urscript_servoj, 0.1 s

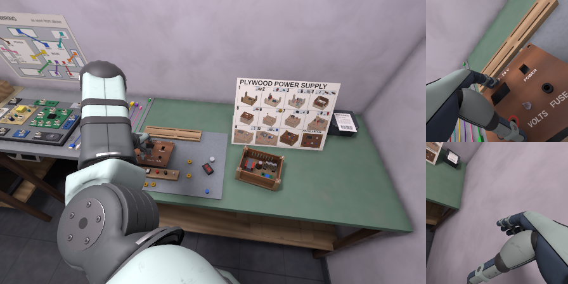R joints 166 -1 -85 100 -79 -37 -11, 332 -452 550, 0 0 -100, 100 0 0, 81, tips 13 -10 103, 18 89 104, 3 90 105, -11 90 102. L joints 112 58 -39 92 -35 24 -26, 285 614 56, -1 0 -100, -80 -60 1, 81, tips 12 10 103, 20 -85 105, 5 -90 105, -9 -33 55. Torso joints 838. Base. Head 43 52. Camera 108 53 764, 45 42 -79, 69 -73 0
servoj([2.8887, -0.0224, -1.4857, 1.7433, -1.3714, -0.6487, -0.1865]) # right
rq_move(0) # right
set_thumb([0.013, -0.010, 0.103]) # right
set_index([0.018, 0.089, 0.104]) # right
set_middle([0.003, 0.090, 0.105]) # right
set_ring([-0.011, 0.090, 0.102]) # right
servoj([1.9594, 1.0073, -0.6838, 1.6035, -0.6132, 0.4111, -0.4470]) # left
rq_move(0) # left
set_thumb([0.012, 0.010, 0.103]) # left
set_index([0.020, -0.085, 0.105]) # left
set_middle([0.005, -0.090, 0.105]) # left
set_ring([-0.009, -0.033, 0.055]) # left
set_torso([0.838])
set_base([0.000, 0.000, 0.0000])
set_head([0.7566, 0.9063])

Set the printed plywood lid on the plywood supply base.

servoj([1.9410, 1.0290, -0.7093, 1.6341, -0.6976, 0.4374, -0.5348]) # left
set_thumb([0.012, 0.010, 0.104]) # left
set_index([0.020, -0.088, 0.105]) # left
set_base([0.000, 0.000, -0.0002])
